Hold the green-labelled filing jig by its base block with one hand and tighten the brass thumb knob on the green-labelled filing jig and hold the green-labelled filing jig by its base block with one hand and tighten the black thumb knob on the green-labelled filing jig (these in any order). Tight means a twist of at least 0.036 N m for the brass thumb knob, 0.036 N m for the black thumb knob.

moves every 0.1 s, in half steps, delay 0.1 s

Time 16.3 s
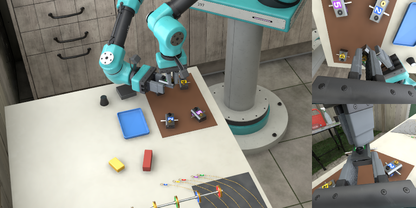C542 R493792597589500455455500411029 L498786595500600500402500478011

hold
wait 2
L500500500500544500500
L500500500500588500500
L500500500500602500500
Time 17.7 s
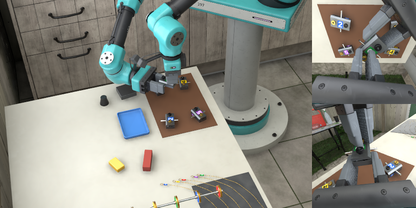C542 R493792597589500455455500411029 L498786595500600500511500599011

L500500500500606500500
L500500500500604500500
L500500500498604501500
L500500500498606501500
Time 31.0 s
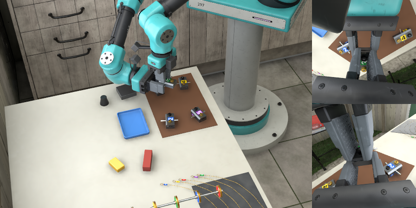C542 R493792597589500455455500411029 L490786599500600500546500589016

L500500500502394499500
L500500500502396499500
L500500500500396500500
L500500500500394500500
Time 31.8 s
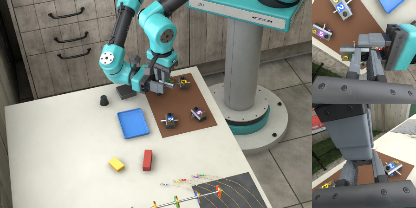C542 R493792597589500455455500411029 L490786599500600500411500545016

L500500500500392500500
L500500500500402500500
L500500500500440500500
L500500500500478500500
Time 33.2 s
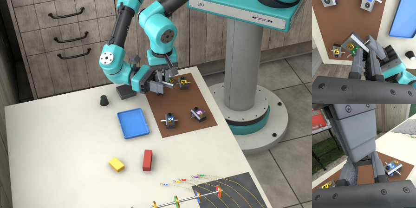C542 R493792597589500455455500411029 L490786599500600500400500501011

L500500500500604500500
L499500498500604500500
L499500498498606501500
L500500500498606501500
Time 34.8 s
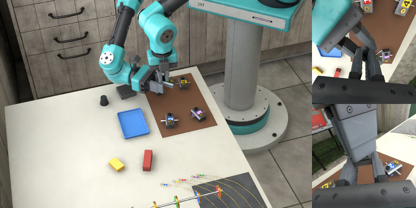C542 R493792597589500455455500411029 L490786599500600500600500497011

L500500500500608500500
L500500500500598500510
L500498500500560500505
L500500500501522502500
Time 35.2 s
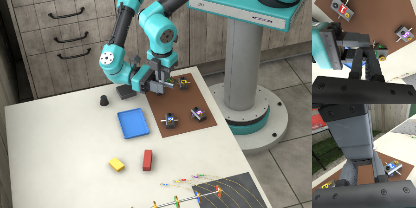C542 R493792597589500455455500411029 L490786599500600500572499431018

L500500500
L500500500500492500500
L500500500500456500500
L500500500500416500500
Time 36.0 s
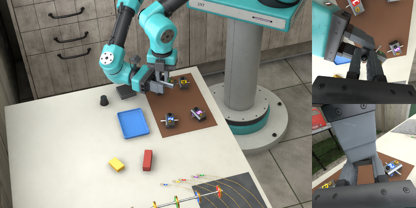C542 R493792597589500455455500411029 L490786599500600500600500500016

L500500500502394499500
L500500500502394499500
L500500500500394500500
L500500500500394500500
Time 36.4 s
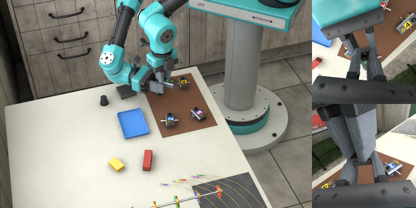C542 R493792597589500455455500411029 L490786599500600500570500572016

L500500500500394500500
L500500500500392500500
L500498500500396500500
L500500500500394500500
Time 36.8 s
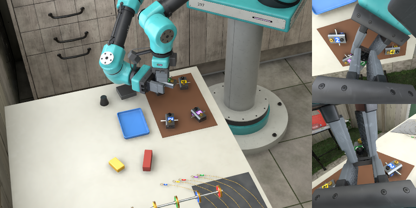C542 R493792597589500455455500411029 L490786599500600500497500600016

L500500500500396500500
L500500500501392502500
L500500500501396502500
L500500500502396499500
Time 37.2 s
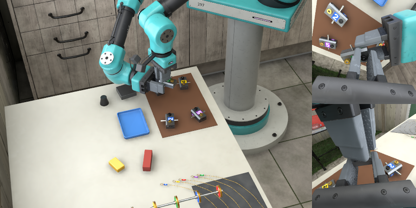C542 R493792597589500455455500411029 L490786599500600500427500569016

L500500500502394499500
L500500500500394500500
L500500500500404500500
L500500500500438500500
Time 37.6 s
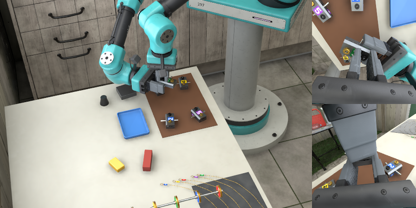C542 R493792597589500455455500411029 L490786599500600500400500497016

hold
hold
L500500500500500500484
hold
hold
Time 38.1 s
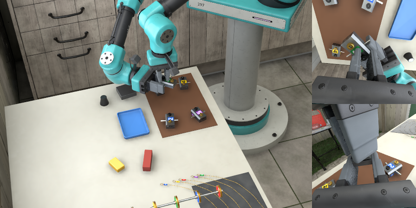C542 R493792597589500455455500411029 L490786599500600500402500479016

hold
hold
hold
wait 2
L500500500500542500500
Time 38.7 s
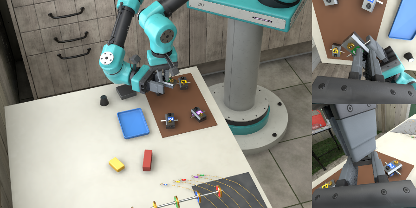C542 R493792597589500455455500411029 L490786599500600500402500479011

L500500500500586500500
L500500500500600500500
L500500500500600500500
L500500500498602501500
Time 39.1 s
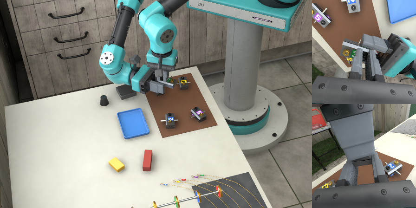C542 R493792597589500455455500411029 L490786599500600500411500545011

L500500500498604501500
L500500500500600500500
L498500501500600500500
L498500501500604500500
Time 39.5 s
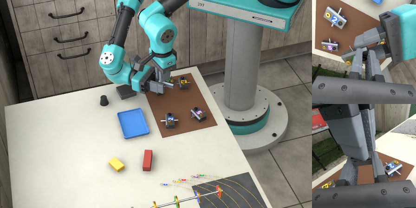C542 R493792597589500455455500411029 L490786599500600500468500595011

L500500500500602500500
L500500500500602500500
L500500500500602500500
L500500500498604501500
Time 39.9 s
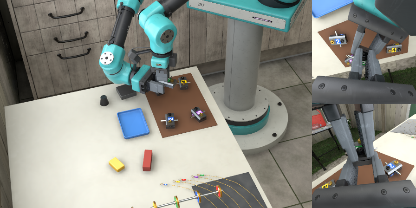C542 R493792597589500455455500411029 L490786599500600500543500590011

L500500500498604501500
L500500500500604500500
L500500500500598500500
L500500500500582500500
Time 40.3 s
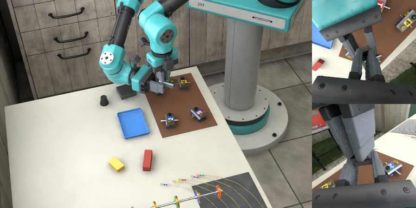C542 R493792597589500454454500411029 L490786599500600500593500536011

L500500500498562501500
L498500501498534501500
L498500501500512500500
hold
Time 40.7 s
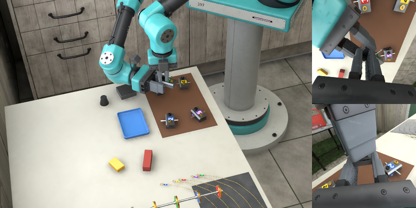C542 R492792597589500454454500411029 L490786599500600500600500508011

L500500500
L500500500500500500510
L500500500500500500505
hold
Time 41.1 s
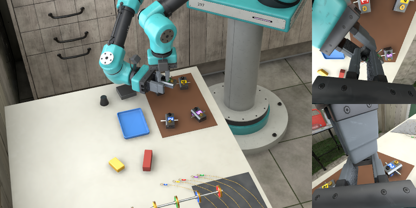C542 R493792597589500455455500411029 L490786599500600500600500508017

hold
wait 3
L500490500
L502482499500498500525
L508484497500484500500
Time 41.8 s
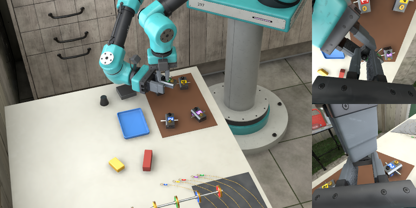C542 R493792597589500455455500411029 L490784599500600500600500508021

L514494492500466500500
L523498488500438500500
L529498486500416500500
L531498485501406502500
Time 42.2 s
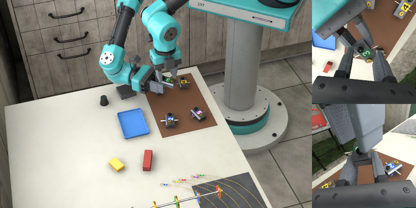C542 R493792597589500455455500411029 L495783596500600500587500549041

L527500485501408502500
L519508489500428500500
L512514493502452499500
L506522498502476499500
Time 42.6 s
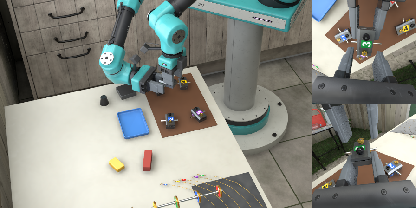C542 R493792597589500455455500411029 L499785594500600500549500587041

L502528499
L500528500
L500522500
hold
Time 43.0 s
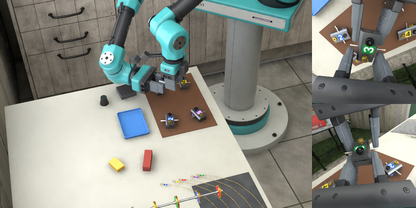C542 R493792597589500455455500411029 L500790594500600500546500589041

hold
hold
L500500500
L500500500500500500474
hold
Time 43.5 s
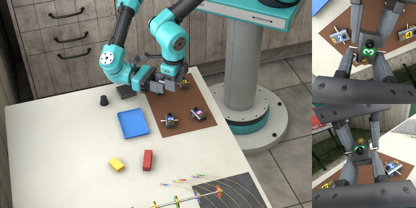C542 R493792597589500455455500411029 L500791594500600500547500588035

hold
hold
hold
hold
R500500500500500500510
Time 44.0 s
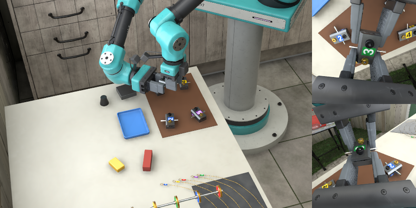C542 R493792597589500455455500411029 L500790594500600500547500589030

R500500500500500500508
hold
hold
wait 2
R483500510500500500532
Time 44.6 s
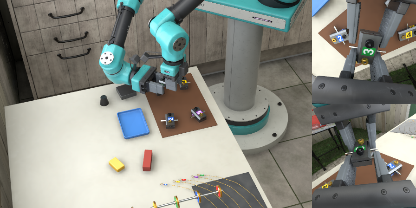C542 R493792597589500455455500411037 L500791594500600500547500588030

R461498521
R435496533
R421494541 L500500500
R413484544 L500506500500494500500
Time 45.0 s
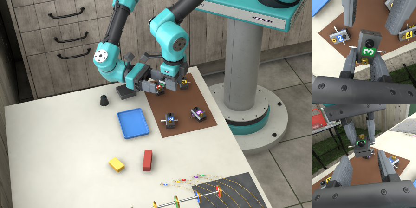C542 R482791602589500454454500411062 L500791594500600500547500588030

R419478542 L501514502500488500500
R427474539 L501526504500478500500
R436474532 L500538507500468500500
R457480522 L502550509500462500500
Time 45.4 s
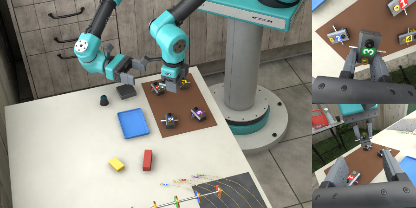C542 R465786611589500454454500411069 L500795594500600500535500594030

R475488513 L502556509500456500500
R488494507 L502560509500454500500
L502558509498456501500
L499552506498472501500
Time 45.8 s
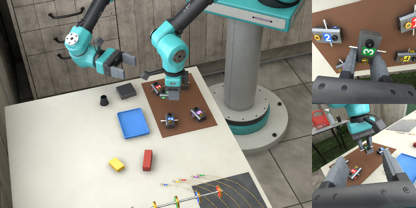C542 R460784614589500455455500411069 L500807596500600500503500600030

L500544503
L500530500
L500522500
L500516500
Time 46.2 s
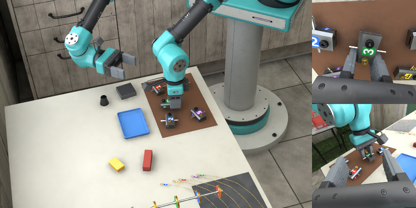C542 R461784614589500455455500411069 L500816597500600500495500600030

L500510500
hold
L500502500
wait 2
L500502500500500500510
L500502500500500500506
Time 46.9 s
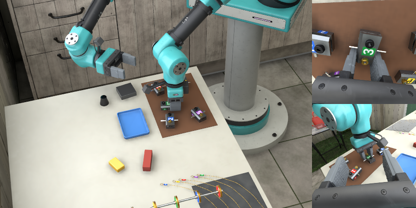C542 R461784614589500455455500411069 L500818597500600500495500600030

hold
hold
L500494500
L500482500
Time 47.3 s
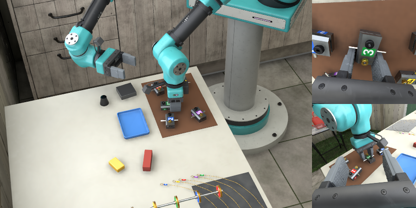C542 R461784614589500455455500411069 L500818597500600500495500600036

L500460500
L500432500
L508420497
L518416491
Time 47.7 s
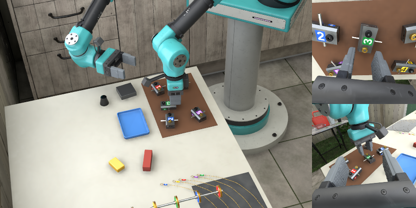C542 R461784614589500455455500411069 L501805597500600499495501600036

L533424484502500499534
L543432478
L545446477
L533466484
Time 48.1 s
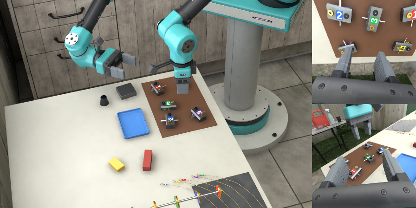C542 R461784614589500455455500411069 L509790592500600500495500600055

L517484490
hold
L502498499
hold
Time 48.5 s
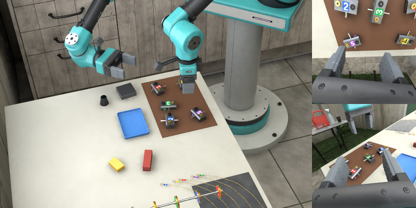C542 R461784614589500455455500411069 L511788591500600500495500600070

hold
hold
hold
hold
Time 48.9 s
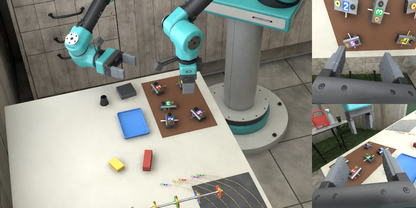C542 R461784614589500455455500411069 L511788591500600500495500600070

hold
hold
hold
hold
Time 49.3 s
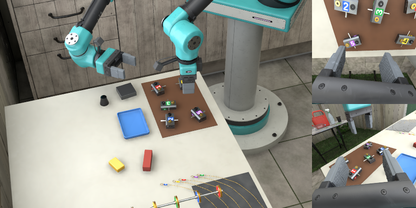C542 R461784614589500455455500411069 L511788591500600500495500600070

done
